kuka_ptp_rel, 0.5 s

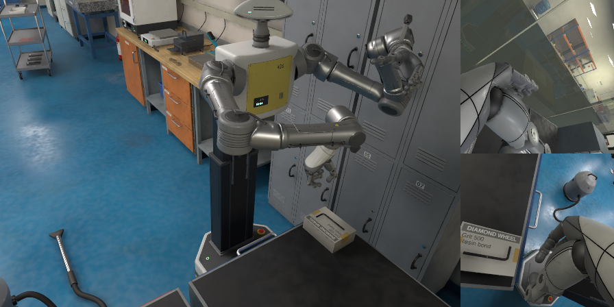R joints 81 43 -74 96 -87 100 0, 538 -80 313, 10 39 -91, -36 -84 -40, 8, tips 17 33 122, 19 68 123, 7 47 80, -11 44 71. L joints 58 40 -14 130 59 -72 132, 601 39 697, 7 -100 -4, -94 -8 32, 104, tips 9 10 133, 25 -112 135, 7 -113 135, -11 -113 131. Torso joints 914. Camera 1145 -860 1042, -70 46 -55, 55 84 1

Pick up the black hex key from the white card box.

R: PTP_REL {A1 8.83, A2 -7.95, A3 -16.36, A4 0.91, A5 -10.29, A6 -0.76, A7 2.20}
R: GRIP(8.1)
L: PTP_REL {A1 0.09, A2 0.02, A3 0.02, A4 -0.08, A5 0.07, A6 -0.02, A7 -0.01}
